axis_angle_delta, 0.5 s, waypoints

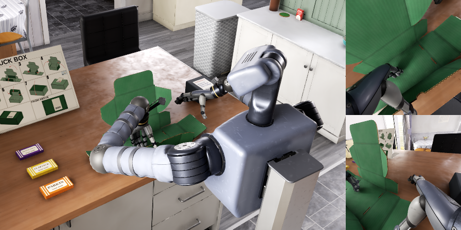R 633 -193 1013, -16 62 -77, 97 25 0, 96, tips 15 -36 106, 21 129 107, 4 130 108, -12 131 104, -30 124 85. L 541 64 984, -46 -16 -87, -89 5 46, 96, tips 15 14 122, 21 -104 125, 4 -103 125, -12 -103 122, -28 -104 102. Base. Camera -671 803 2129, 67 -47 -57, -54 -84 6

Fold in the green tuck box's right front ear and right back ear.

right position: 0.4 0.0 -0.2; rotation: -0.98 0.19 -0.07 0.5; thumb: 0.0 0.0 -0.1; index: 0.0 0.0 0.0; middle: 0.0 0.0 0.0; ring: 0.0 0.0 0.0; little: 0.0 0.1 -0.1
left position: -0.2 0.0 -1.0; rotation: -0.17 0.98 -0.07 2.2; thumb: 0.0 -0.3 0.1; index: 0.0 -0.3 -0.1; middle: 0.0 -1.1 -0.1; ring: -0.1 -1.1 -0.3; little: 0.0 0.0 0.0
base: 0.0 0.0 0.0
